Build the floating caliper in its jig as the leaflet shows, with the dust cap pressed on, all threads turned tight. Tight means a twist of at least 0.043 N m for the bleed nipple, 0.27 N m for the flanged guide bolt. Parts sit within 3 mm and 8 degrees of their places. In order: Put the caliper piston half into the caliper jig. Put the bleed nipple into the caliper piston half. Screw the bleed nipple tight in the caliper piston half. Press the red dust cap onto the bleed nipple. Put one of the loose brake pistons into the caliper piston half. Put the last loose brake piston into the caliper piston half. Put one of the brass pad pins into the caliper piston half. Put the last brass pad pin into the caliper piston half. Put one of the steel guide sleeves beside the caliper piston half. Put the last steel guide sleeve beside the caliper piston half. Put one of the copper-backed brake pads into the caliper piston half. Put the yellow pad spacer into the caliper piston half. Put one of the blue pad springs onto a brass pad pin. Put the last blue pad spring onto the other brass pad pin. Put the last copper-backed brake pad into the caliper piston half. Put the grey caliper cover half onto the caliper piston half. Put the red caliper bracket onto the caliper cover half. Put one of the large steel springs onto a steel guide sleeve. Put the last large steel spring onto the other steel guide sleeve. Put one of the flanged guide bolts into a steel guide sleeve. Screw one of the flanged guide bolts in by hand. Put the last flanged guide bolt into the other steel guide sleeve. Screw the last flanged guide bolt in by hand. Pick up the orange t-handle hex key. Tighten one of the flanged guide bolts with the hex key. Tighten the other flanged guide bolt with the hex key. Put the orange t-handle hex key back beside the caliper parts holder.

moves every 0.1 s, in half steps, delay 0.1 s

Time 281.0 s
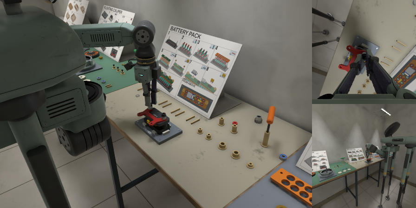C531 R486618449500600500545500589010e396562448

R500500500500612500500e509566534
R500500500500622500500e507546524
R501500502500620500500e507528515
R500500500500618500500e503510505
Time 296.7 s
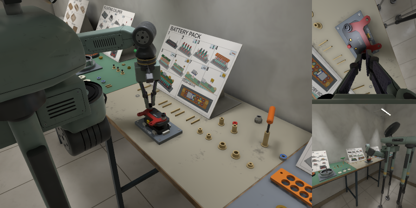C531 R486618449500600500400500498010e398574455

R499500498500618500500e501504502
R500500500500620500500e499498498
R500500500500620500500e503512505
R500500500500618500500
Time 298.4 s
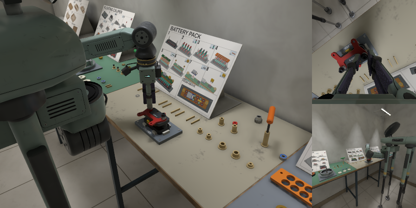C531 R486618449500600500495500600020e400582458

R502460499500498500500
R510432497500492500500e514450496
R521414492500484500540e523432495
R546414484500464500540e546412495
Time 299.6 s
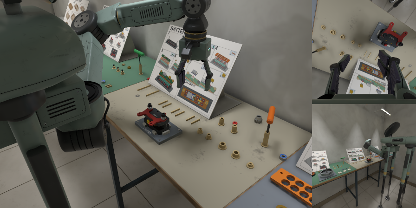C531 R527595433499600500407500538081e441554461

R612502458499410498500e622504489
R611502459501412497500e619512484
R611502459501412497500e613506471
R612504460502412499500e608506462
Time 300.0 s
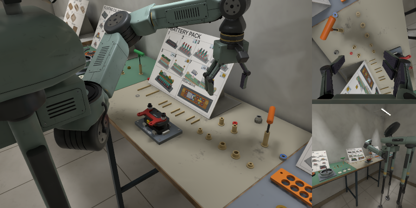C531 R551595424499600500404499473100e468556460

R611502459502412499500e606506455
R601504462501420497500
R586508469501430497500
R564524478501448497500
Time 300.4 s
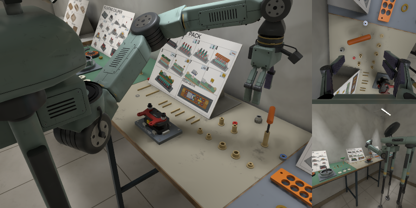C531 R573595415499600500437499422100e490556449

R543542486501466497500
R523544495501482497500
R509534499
R500518500500500500500
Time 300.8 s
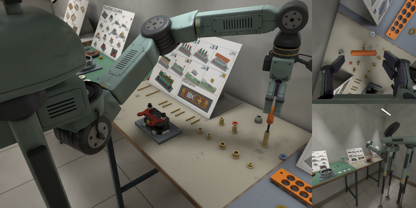C531 R581603413500600500456500410100e498557445

hold
hold
R501512502
R501524502
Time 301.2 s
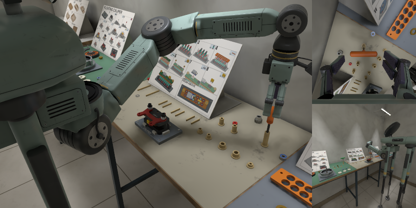C531 R581604413500600500456500410100e498558445

R501530502
R500530500
R500526500
R501520502
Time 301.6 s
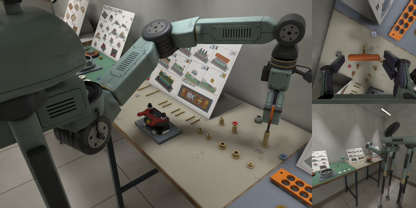C531 R581610413500600500456500410100e498561446

R498512501
hold
R500500500
hold
R500500500500500500472
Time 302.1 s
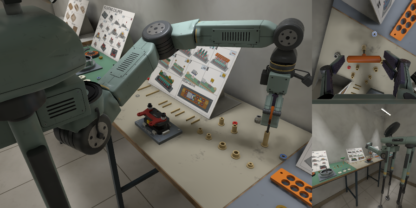C531 R581613413500600500456500410100e498562447

hold
hold
hold
hold
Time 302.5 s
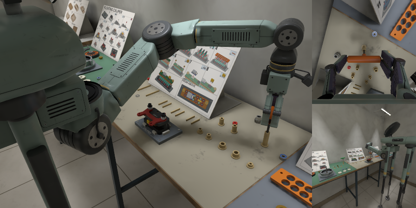C531 R581613413500600500456500410085e498562447

hold
hold
hold
hold
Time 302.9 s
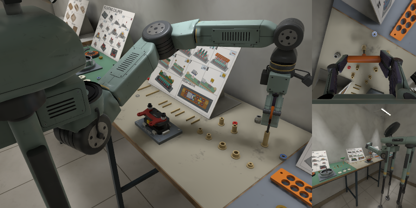C531 R581613413500600500456500410083e498562447

hold
R500480500
R500454500
R500422500
R497398502500498500500
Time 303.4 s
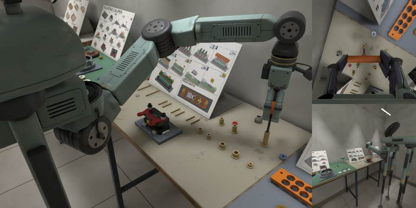C531 R581606413500600500456500410083e498560446

R478388506500492500500e491466485
R455394515500484500500e475472501
R426422528500474500500
R399454538500464500500
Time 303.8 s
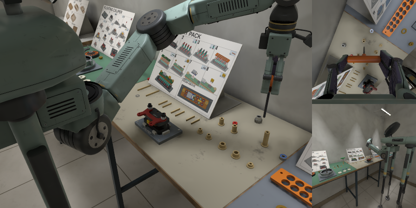C531 R575584415501600499464500407083e496553444

R387482541501460502500e402498555
R382496541499458503500e400514556
R382502544499458503500e390510546
R382502544499458503500
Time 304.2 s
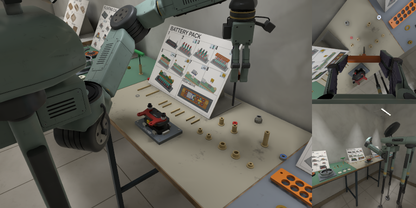C531 R551580424501600500492500400083e475551454

R379502543499456503500
R379502543499456503500
R380502542499458503500
R380502542499458503500
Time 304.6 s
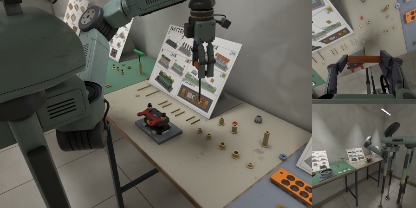C531 R525580433501600501524501403083e448551460

R380502542498458501500
R383502543498458501500e384526486
R391502540499462503500e401536487
R402504536499466503500e410530479
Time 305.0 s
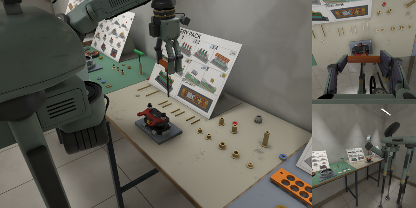C531 R500580442501600500552500415083e421555458

R423520528499472503500e419518470
R444536520499480503500e429506464
R470540511498488501500e454506474
R489532505
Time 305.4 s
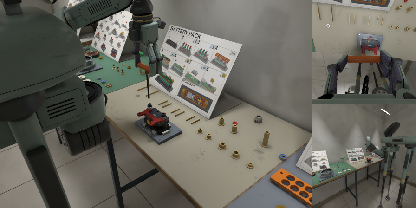C531 R485585448500600500567500426083e404559452

R498518501
R500506500
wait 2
R501500502
R504500502
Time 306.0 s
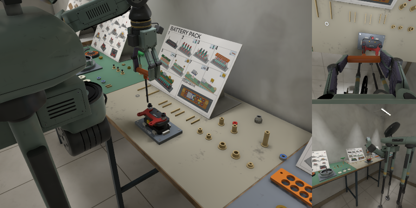C531 R484588448500600500568500426083e401561451

R505500504
R505502504
R505502504
hold
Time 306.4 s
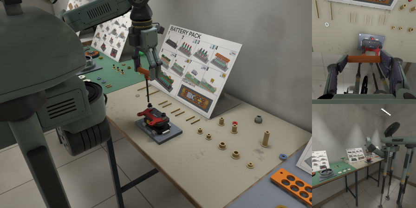C531 R485588449500600500568500426083e401561451

R502502503
R502506503
R501508502
R500508500
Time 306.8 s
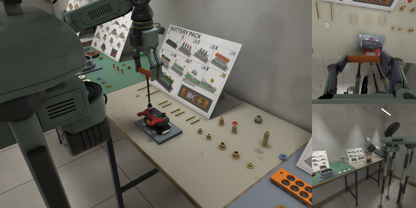C531 R486589449500600500568500426083e402561452

R500510500
R500510500
R500508500
hold
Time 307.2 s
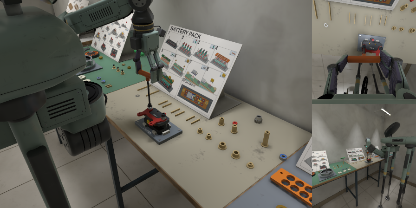C531 R486591450500600500568500426083e401562452

hold
hold
R500500500500542500500e500498500
R500500500500582500500e502496499
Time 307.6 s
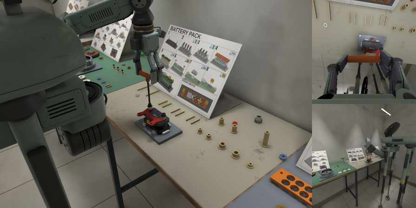C531 R486592450500600500565500424083e401562452

R500500500500596500500e501502502
R500500500500598500500e502504503
R500500500500598500500e500500500
R500500500500596500500e498496497
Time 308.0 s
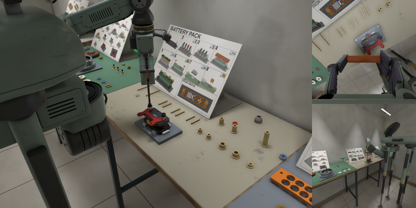C531 R486592450500600500499500400083e401562452

R500500500500598500500e500500500
R500500500500598500500e502504503
R500500500500596500500e500500500
R500500500500598500500e498496497
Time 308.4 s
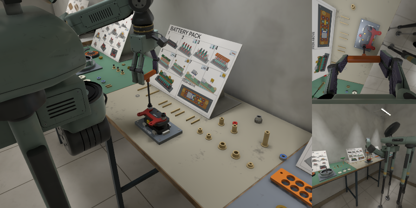C531 R486592450500600500434500425083e401563453

R500500500500600500500e500500500
R500500500500594500500e504502502
R500500500500578500500e504502502
R500500500500558500500e500494496
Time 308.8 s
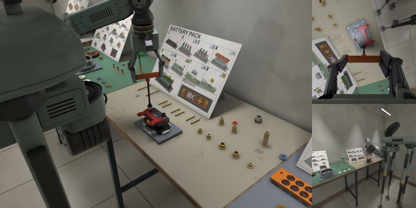C531 R486592450500600500401500485083e401563453

R500500500500550500500e500500500
R500500500500548500500e500498500
R500500500501548502500e499496498
R500500500501546502500
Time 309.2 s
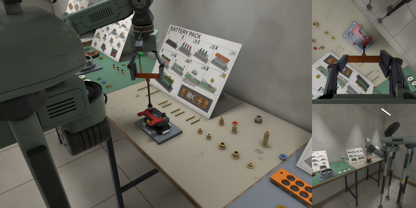C531 R486592450500600500402501522083e401562452

R500500500501530502500
hold
R498500501500504500500
hold
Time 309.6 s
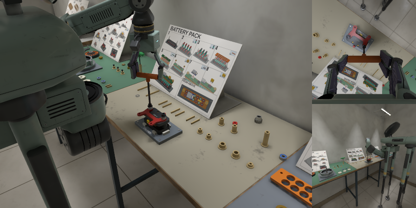C531 R486592450500600500407500537083e402564453

hold
R500500500501494502500e499488494
R500500500501488502500e494484490
R500500500501490502500
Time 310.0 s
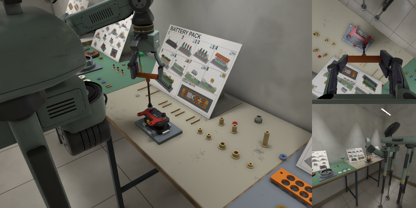C531 R486592450500600500406500535083e402563453

R500498500
R498490501500506500500
R498480501500512500500
R499470498500502500500
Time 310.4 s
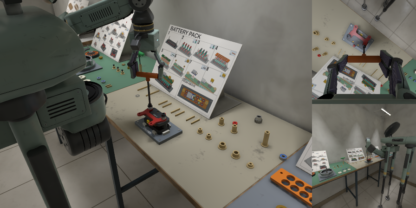C531 R486591450501600500406501535083e401562452

R502464496501484502500
R505466492500458500500e513484499
R509476488500434500500e516500511
R511490484500414500500e517502513
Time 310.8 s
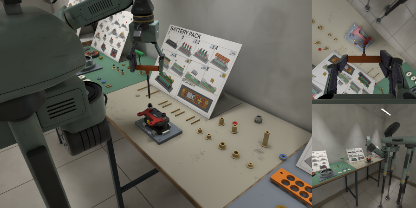C531 R487584448500600500401500515083e403559452

R514498480500402500500e515498510
R514500477500396500500e514500508
R513500478500396500500e516498507
R513500478500392500500e516498507
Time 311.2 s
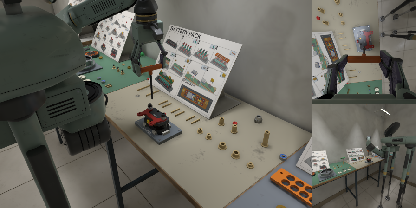C531 R489583444500600500416500446083e407558454

R514498477499392498500e515496505
R513500478499394498500e518502510
R513500478500394500500e519502512
R513500478500394500500e520498509
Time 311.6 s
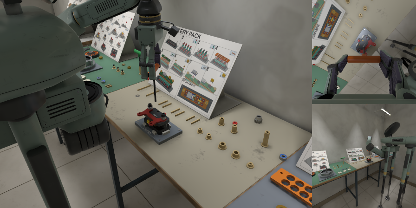C531 R492583439500600500479500402083e410558455

R514500477500392500500e519494505
R514500477500396500500e516494504
R513500478500396500500e516494504
R514498480499400498500e516496504
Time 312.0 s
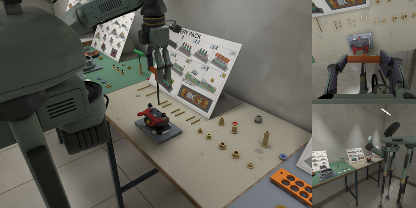C531 R495583435500600500555500416083e414557456

R512500481499410498500e515498505
R510508485500424500500e511498503
R507516489500442500500e501494497
R503522493500464500500e495498496
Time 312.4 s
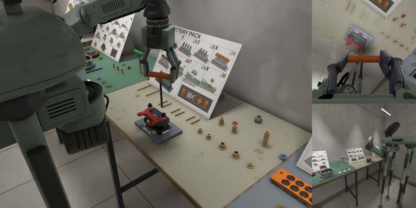C531 R498584431500600500593500463083e418556457

R501524497500484500500
R500516500
R500506500
hold
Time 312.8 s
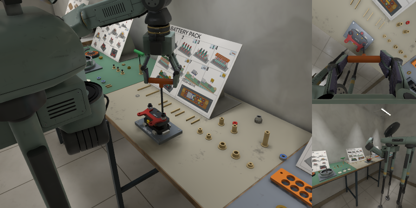C531 R498588430500600500597500475083e417556457

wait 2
R502500503
R501500506
R501500506
R500500504
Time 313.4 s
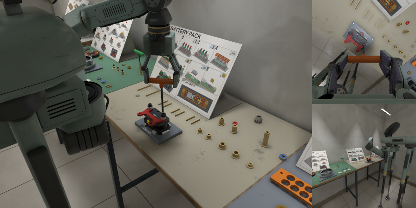C531 R498588431500600500597500474083e417556457

R500502504
R501502506
R501504506
R502506503
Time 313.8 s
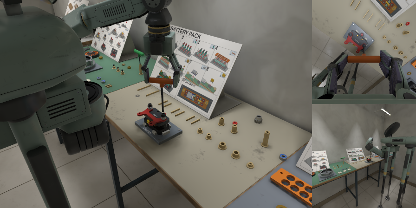C531 R498589432500600500597500474083e417557457

R501508502
R500510500
R500510500
R500510500
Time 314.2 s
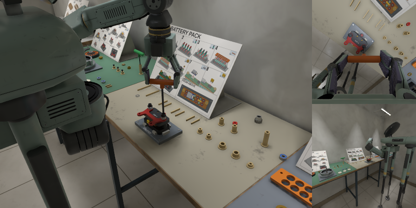C531 R499591433500600500597500474083e416558458

hold
hold
hold
R500500500500540500500
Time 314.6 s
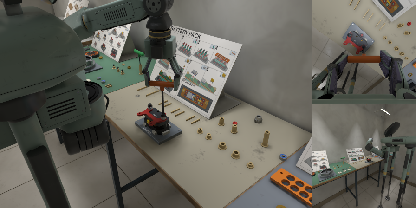C531 R499592432500600500597500474083e416558458

R500500500500580500500e520534525
R500500500500598500500e510516513
R500500500500596500500e501504502
R500500500500596500500e501504502
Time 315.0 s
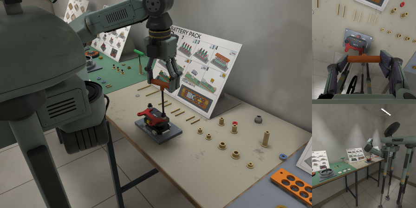C531 R499592433500600500574500433083e419562461

R500500500500598500500e501502502
R500500500500598500500e503500501
R500500500500598500500e498494497
R500500500501596502500e499496498
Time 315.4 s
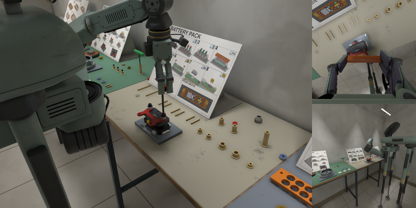C531 R498592432500600500512500401083e419563461

R500500500500598500500e504504502
R500500500501598502500e502504503
R500500500501596502500e500498500
R498500501500576500500e496498498
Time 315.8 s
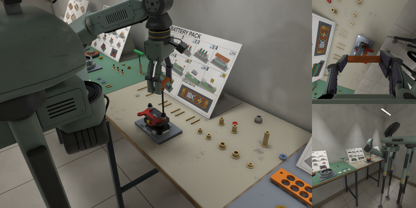C531 R499592432500600500443500418083e419563461

R498500501500560500500e495494496
R500500500501550502500e498492497
R500500500501548502500e504502502
R500500500501548502500e500498500
